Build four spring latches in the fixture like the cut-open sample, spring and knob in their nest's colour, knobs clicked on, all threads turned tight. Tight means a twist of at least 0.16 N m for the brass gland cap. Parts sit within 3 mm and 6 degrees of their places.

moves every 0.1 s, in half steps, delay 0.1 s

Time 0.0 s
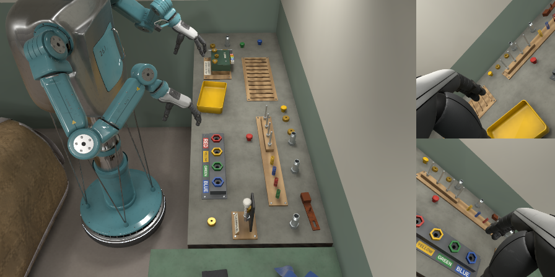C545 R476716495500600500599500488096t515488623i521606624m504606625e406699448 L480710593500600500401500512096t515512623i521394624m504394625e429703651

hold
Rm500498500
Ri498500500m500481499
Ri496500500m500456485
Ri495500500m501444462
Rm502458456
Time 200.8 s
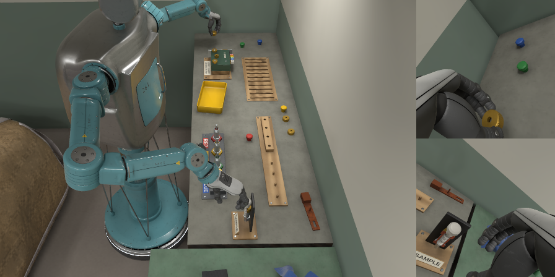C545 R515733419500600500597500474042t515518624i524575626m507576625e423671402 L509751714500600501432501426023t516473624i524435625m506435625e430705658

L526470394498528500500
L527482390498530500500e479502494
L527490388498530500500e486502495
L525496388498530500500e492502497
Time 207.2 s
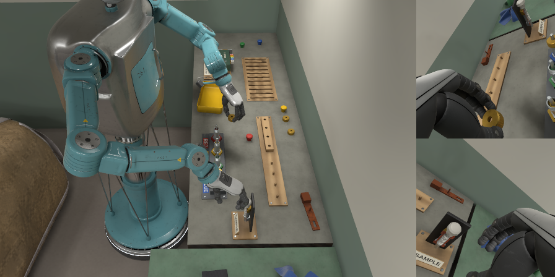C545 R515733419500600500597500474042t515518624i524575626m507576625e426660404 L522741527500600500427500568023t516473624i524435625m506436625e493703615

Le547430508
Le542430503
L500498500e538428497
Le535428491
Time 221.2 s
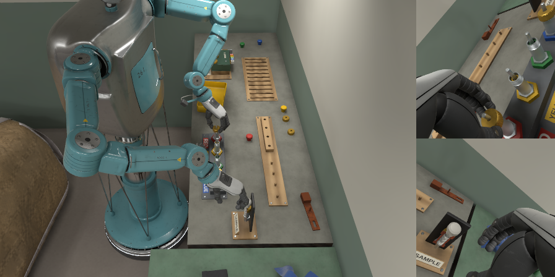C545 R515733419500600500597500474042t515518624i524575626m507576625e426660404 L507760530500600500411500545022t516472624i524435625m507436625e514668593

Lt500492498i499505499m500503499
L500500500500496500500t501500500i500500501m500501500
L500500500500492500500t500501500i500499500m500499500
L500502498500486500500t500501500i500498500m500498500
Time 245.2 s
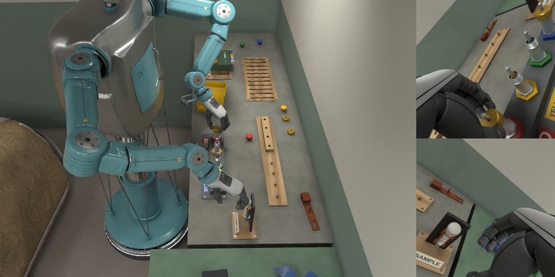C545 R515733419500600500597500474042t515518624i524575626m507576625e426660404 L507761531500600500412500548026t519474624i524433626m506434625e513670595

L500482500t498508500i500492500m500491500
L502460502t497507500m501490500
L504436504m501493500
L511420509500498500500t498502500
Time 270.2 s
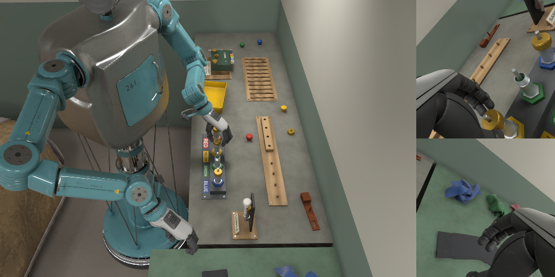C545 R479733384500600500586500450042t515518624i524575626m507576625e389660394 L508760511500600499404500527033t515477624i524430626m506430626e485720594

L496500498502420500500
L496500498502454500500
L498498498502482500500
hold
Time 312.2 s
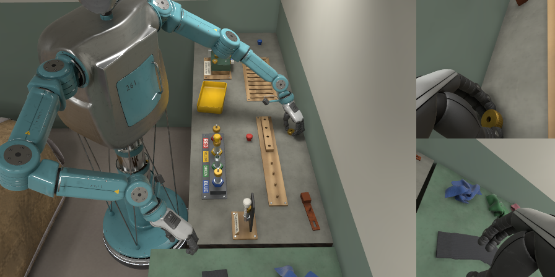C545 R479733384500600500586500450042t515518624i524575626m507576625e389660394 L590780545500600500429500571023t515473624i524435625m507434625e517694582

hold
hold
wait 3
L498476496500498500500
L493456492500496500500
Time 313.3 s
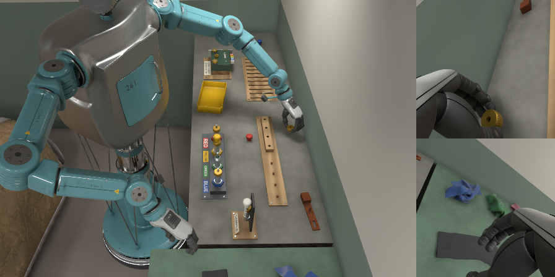C545 R479733385500600500586500450042t515518624i524575626m507576625e389660394 L587772543501600501426500568023t515473624i524435625m506434625e521683591

L462478479498488502500
L454478474500484502500
L447478466500480502500
L443476460500476500500
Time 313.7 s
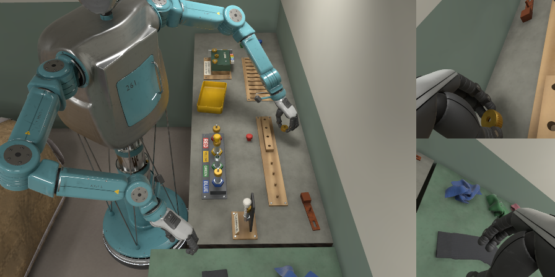C545 R479733384500600500586500450042t515518624i524575626m507576625e389660394 L578768538499600500421499561023t515473624i524435625m506434625e522676596

L430474451500472500500
L417472442500468498500
L409470437500466498500
L405470437498464500500
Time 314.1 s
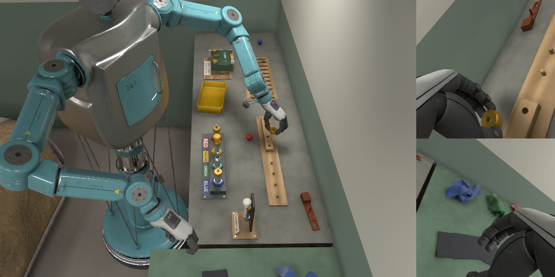C545 R479733384500600500586500450042t515518624i524575626m507576625e389660394 L564763528500600500410500545023t515473624i524435625m506434625e519679599

L403472437500464500500e506524451
L405474437500464500500e507526435
L405472437500466500500e504532423
L403474437502466502500e499536414
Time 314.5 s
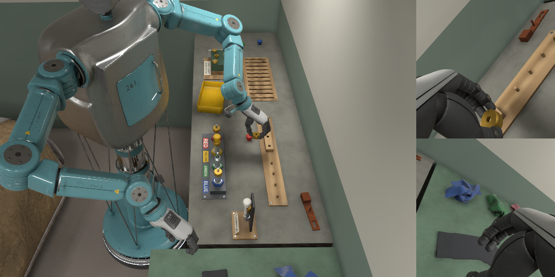C545 R479733384500600500586500450042t515518624i524575626m507576625e389660394 L544757515501600499402501520023t515473624i524435625m506434625e520685590

L405474437502466502500e496528400
L405472437502464502500e488528393
L407472439502464500500e477530391
L409476443500466500500e468532396
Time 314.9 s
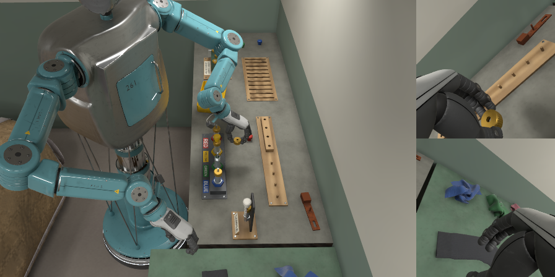C545 R479733384500600500586500450042t515518624i524575626m507576625e390660394 L524751502500600500400500496023t515473624i524435625m506434625e519691571

L426480454500474500500e473512410
L447484464500482502500e492478424
L472490480502490500500e504468452
Le502482478
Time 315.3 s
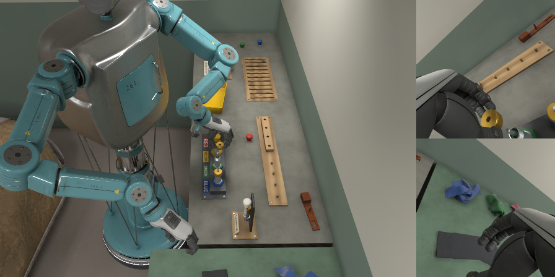C545 R479733384500600500586500450042t515518624i524575626m507576625e389660394 L509746492500600499403500476023t515473624i524435625m506434625e514693552

hold
hold
hold
hold
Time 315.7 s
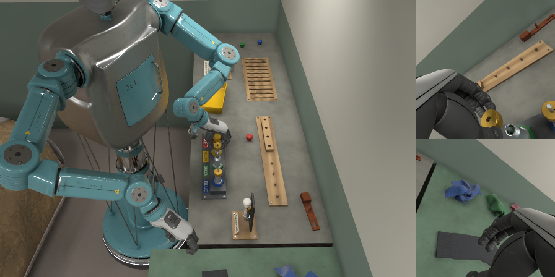C545 R479733385500600500586500450042t515518624i524575626m507576625e390660394 L507746491500600500403500475023t515473624i524435625m506434625e514691549

L500514500e504494496
L500526500e504490494
L502528498e502494494
L502524498
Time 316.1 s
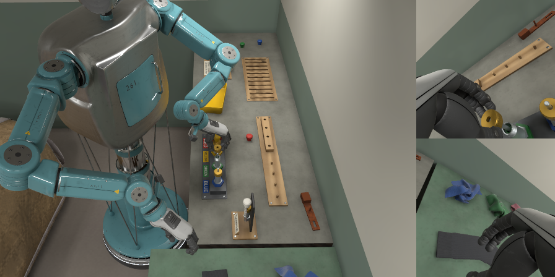C545 R479733384500600500586500450042t515518624i524575626m507576625e389660394 L508749491500600500403500475023t515473624i524435625m506434625e515690549

L500522500
L500520500
L500520500
L498518500
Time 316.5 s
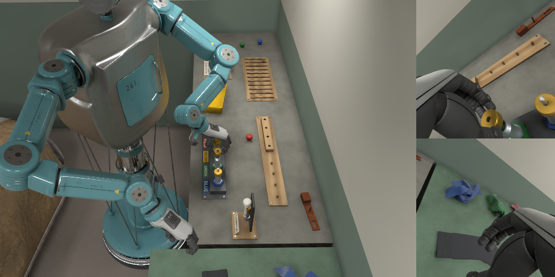C545 R479733385500600500586500450042t515518624i524575626m507576625e389660394 L508754491500600500403500475023t515473624i524435625m506434625e514691548

L500512502
hold
L500500500t500489497m501505498
hold
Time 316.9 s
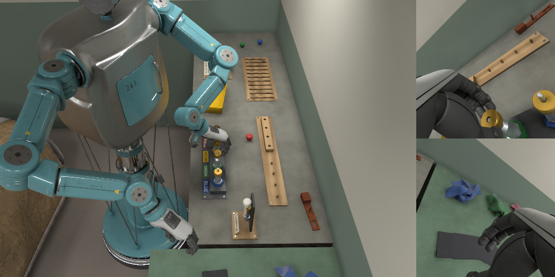C545 R479733384500600500586500450042t515518624i524575626m507576625e389660394 L508756491500600500403500475023t515473624i524435625m506434625e513693549

hold
hold
L500508500
L500516500
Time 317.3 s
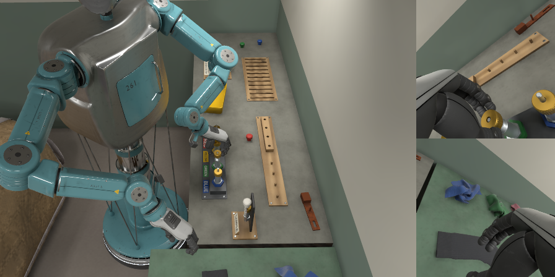C545 R479733384500600500586500450042t515518624i524575626m507576625e389660394 L508756491500600500403500475023t514473624i524436625m507434625e513693548

L500518500
L500514500
hold
hold
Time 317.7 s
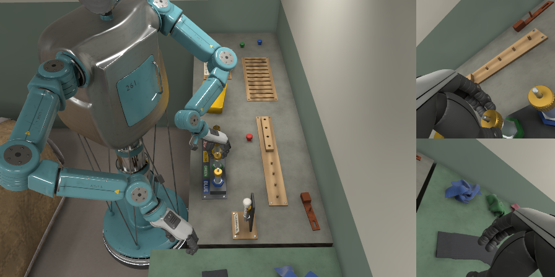C545 R479733384500600500586500450042t515518624i524575626m507576625e389660394 L508760491500600500403500475023t514473624i524436625m507434625e512694548

Lt502488498
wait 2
L500502500500524502500t503485496i499507498m499507498
L500502500500554500500t503484495e526472526
L500502500500584500500i499508498
L500502500500604500500e545446557
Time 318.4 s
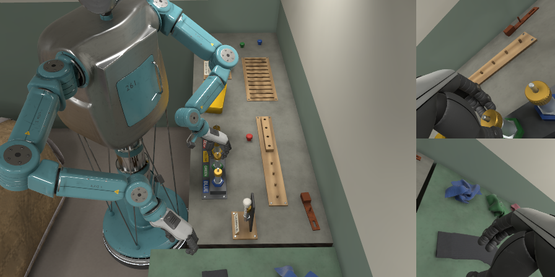C545 R479733384500600500586500450042t515518624i524575626m507576625e389660394 L508759491500600500400500492022t515472624i524436625m506434625e515692551

L500502500500612500500
L500502500500614500500e539434565
L500502500500616502500
L500502502500616502500e525428540
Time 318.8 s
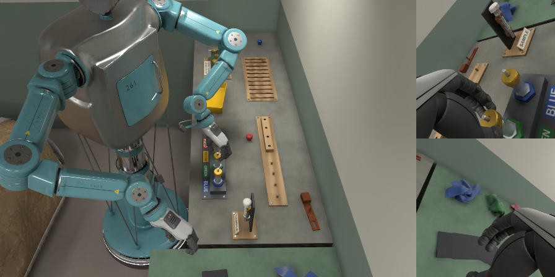C545 R479733385500600500586500450042t515518624i524575626m507576625e389660394 L507760491501600500422500563022t515472624i524436625m506435625e523680563

L500502502500616502500
L500502500500616500500e514410469
L500502498498614500500
L502500498498608500500
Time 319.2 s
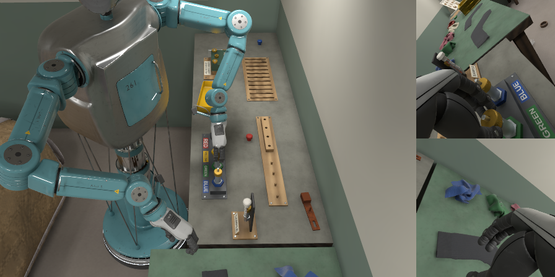C545 R479733385500600500586500450042t515518624i524575626m507576625e389660394 L507760491501600500494500600022t515472624i524436625m506435625e528664566

L502500498500594502500e484458421
L502502500502580500500e485490443
L500502502504572500500e489512463
L500502500502568500500e492526475
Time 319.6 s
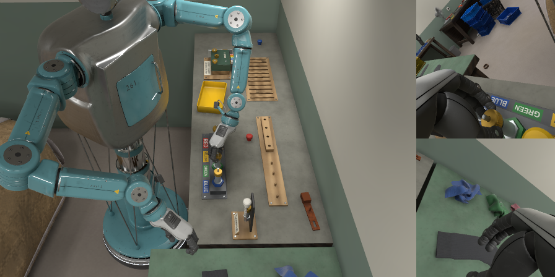C545 R479733384500600500586500450042t515518624i524575626m507576625e389660394 L507760491500600499559501581022t516472624i524436625m506435625e526654552

L500502498502566500500e492536481
L500502498500548500500t500485496
L500502500500522500500
hold
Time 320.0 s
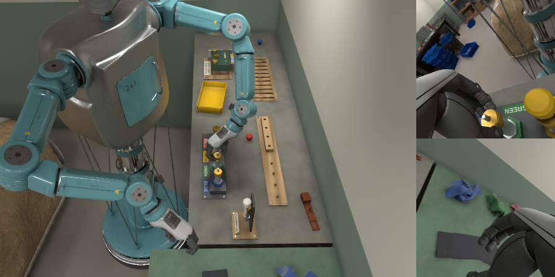C545 R479733384500600500586500450042t515518624i524575626m507576625e389660394 L507760492500600500588500548022t516472624i524436625m506435625e524660548

hold
L500502498500524500500e496520494
L500502498500552500500e489540485
L500502498500578500500e480556472
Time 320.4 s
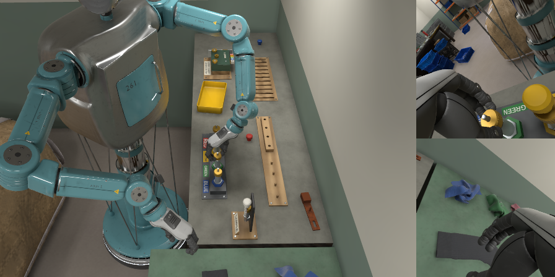C545 R479733384500600500586500450042t515518624i524575626m507576625e389660394 L507760492500600499592500540022t515472624i524436625m506435625e524661547

L500502498500596498500e468564456
L500502498500606498500e457556441
L500502498500608498500
L500502498500610500500e450526432
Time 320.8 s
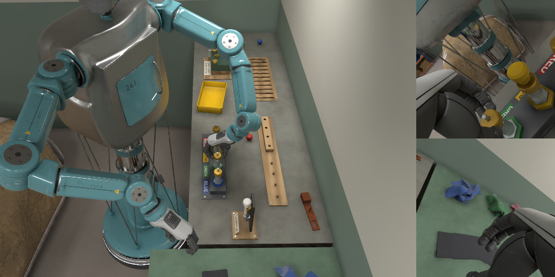C545 R479733384500600500586500450042t515518624i524575626m507576625e390659394 L508760492500600499597500477022t515472624i524436625m506435625e518673539

L500502498500610500500e456530449
L500502498500608500500e466534471
L500502498500606498500e475532486
L500502498500590498500e486528497
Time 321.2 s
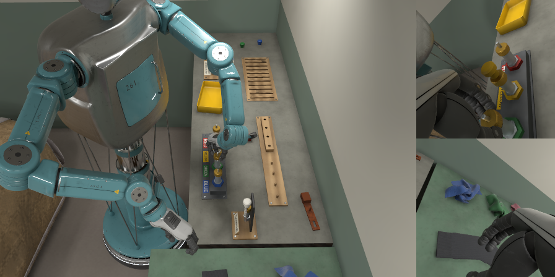C545 R479733384500600500586500450042t515518624i524575626m507576625e390660394 L508760492499600500545500411022t515472624i524436625m506435625e508680528

L500502498500570498500e492524505
L500502498500540500500
hold
hold
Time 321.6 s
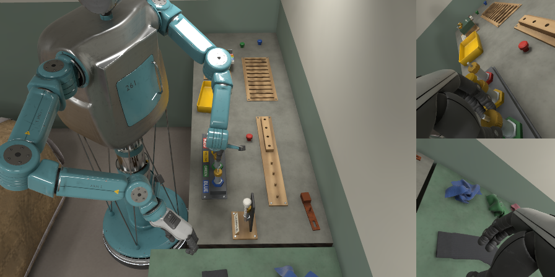C545 R479733384500600500586500450042t515518624i524575626m507576625e389660394 L508760492500600501506501400022t515472624i524436625m506435625e507683529

hold
L500502500498498500500t500492498i499504499m500503499
L500502500498494500500t500501500i500501500m500501500e498512506
L500502498498488500500i500499500m500499500e496516506
L500502498500480500500t500501500i500498500m500498500
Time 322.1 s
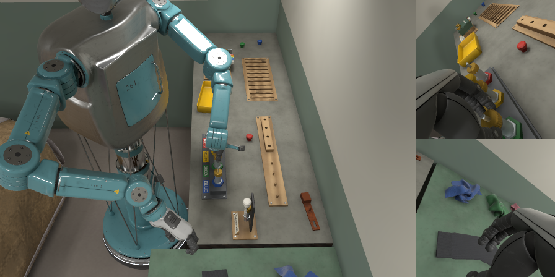C545 R479733384500600500586500450042t515518624i524575626m507576625e389660394 L508760492500600500507500400024t514473624i524436626m506434625e507684530

L500502498500462500500t501502500i500497500m500498500
L498500500500442500500t501503500i500497500m500497500
L498500500500414500500i500497500
L500502500500392500500t500501500m500499500
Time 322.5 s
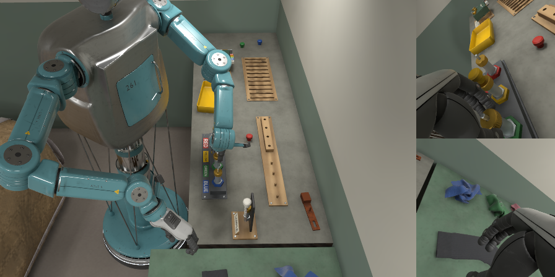C545 R479733384500600500586500450042t515518624i524575626m507576625e390660394 L508760491500600500532500405029t515475624i524432626m506431625e507686530

L500502500500382500500i500498500
L500500500500382500500
L500498500500382500500m500499500
L500500502500380500500i499500500
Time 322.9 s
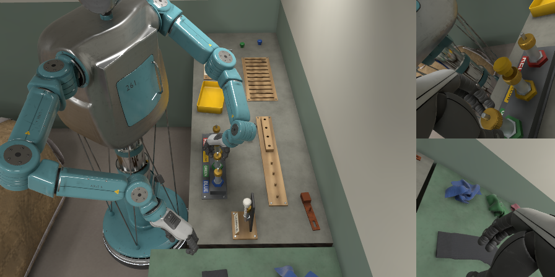C545 R479733384500600500586500450042t515518624i524575626m507576625e389660394 L508760491500600500591500457032t515477624i524430626m506430625e511689541

L500500502500380500500
L500500500498380500500e510530624
L500500500498380500500
L500500502498382500500
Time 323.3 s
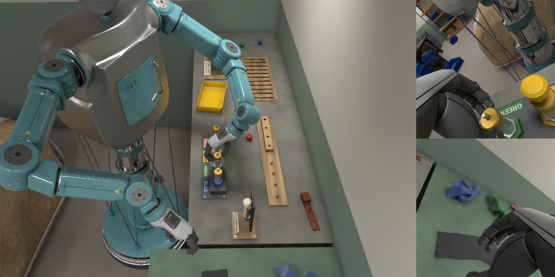C545 R479733384500600500586500450042t515518624i524575626m507576625e389660394 L508760491501600501586499551032t515477624i524430626m506429625e516696570

L498498500498384500500e471534595
L494498498498390500500e436568575
L496498498498406500500e424576550
L498498496498428498500e407582521
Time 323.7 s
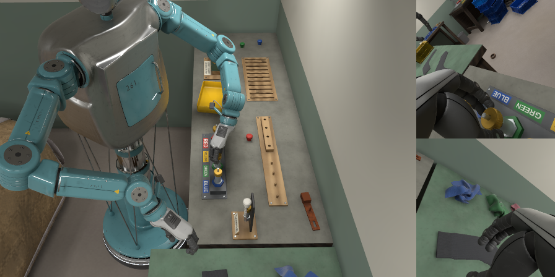C545 R479733384500600500586500450042t515518624i524575626m507576625e389660394 L508760491500600501532499595032t515477624i524430626m506429625e510703583

L500500498498452498500e408576501
L502504502500476500500
L500502502
hold
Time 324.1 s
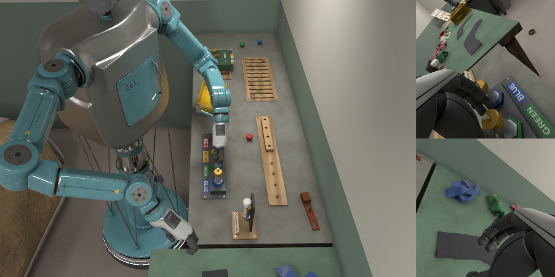C545 R479733384500600500586500450042t515518624i524575626m507576625e390660394 L508760491499600500495500600032t515477624i524430626m506429625e495716586

hold
hold
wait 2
L500500498
hold
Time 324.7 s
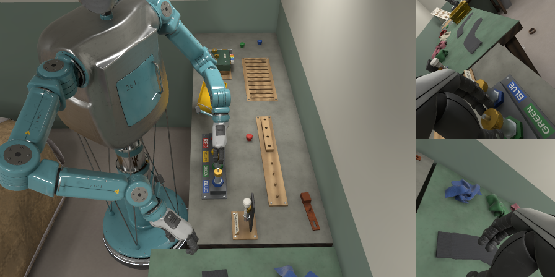C545 R479733384500600500586500450042t515518624i524575626m507576625e390660394 L508760491500600500495500600032t515477624i524430626m506429625e495716586

hold
hold
L500500500500502500500t500495500i500506500m500505500e492508497
L500500502500504500500e488510497
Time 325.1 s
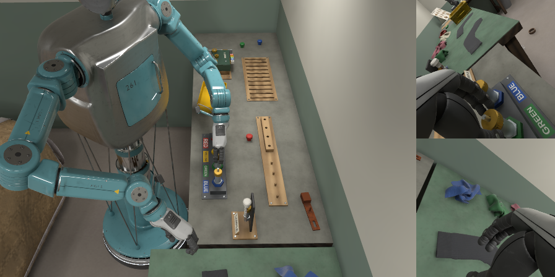C545 R479733384500600500586500450042t515518624i524575626m507576625e390660394 L508760491500600500495500600032t515477624i524430626m506429625e495716586

L500500502500504500500t500501500i500506500m500505500e488508497
L500500500500508500500t500502500i500501500m500505500e494504494
L500502500500530500500m500505500
L500502500500556500500t500499500i500502499m501500500
